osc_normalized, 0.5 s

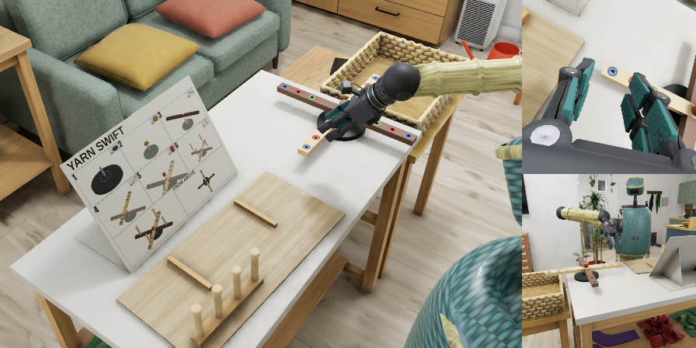R 734 -197 168, 55 34 -76, 52 -85 0, 46. Base. Camera -99 581 1051, 61 -41 -68, -55 -83 1

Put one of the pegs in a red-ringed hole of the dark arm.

[-0.438, 0.595, 0.022, -0.001, -0.008, 0.081, 0.18, 0.000, 0.000, 0.000]
